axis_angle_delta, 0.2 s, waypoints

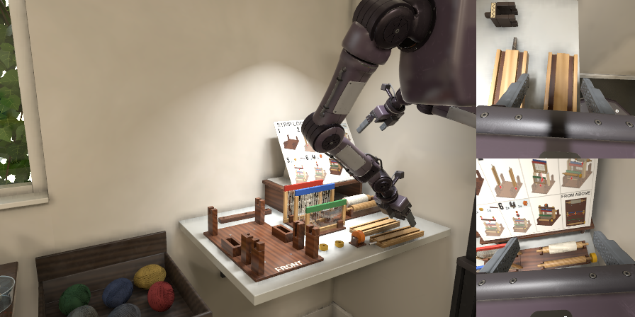R 555 -140 367, 74 8 -67, 14 -99 3, 110. L 356 -144 65, 12 -63 -77, -98 -19 0, 77. Base. Camera -598 747 537, 94 -28 -21, -28 -96 0

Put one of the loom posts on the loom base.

right position: 0.0 -0.1 0.0; rotation: -1.00 0.05 -0.06 0.1
left position: -0.8 1.6 0.0
